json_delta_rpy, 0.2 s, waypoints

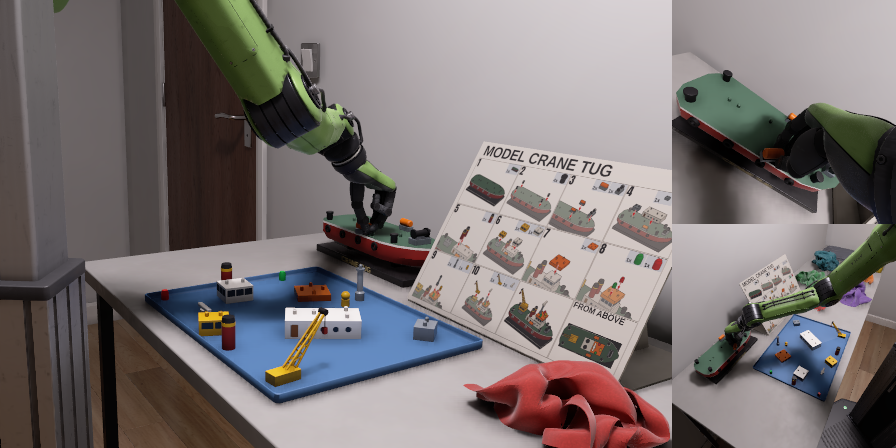R 493 -476 86, 0 -1 -100, 57 -82 1, 0, tips 14 40 124, 26 59 126, 6 47 121, -10 43 56. Base. Camera -889 -443 397, 98 2 -22, 3 -100 2

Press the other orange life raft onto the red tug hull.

{"arm": {"position": {"x": 0.8, "y": 0.4, "z": 0.8}, "rotation": {"roll": 0.2, "pitch": 0.4, "yaw": -0.1}, "thumb": {"thumb_x": 4.1, "thumb_y": 26.8, "thumb_z": -12.5}, "index": {"index_x": -4.8, "index_y": -17.0, "index_z": -6.7}, "middle": {"middle_x": -1.2, "middle_y": -4.5, "middle_z": -2.5}, "ring": {"ring_x": 0.0, "ring_y": 0.0, "ring_z": -0.1}}}
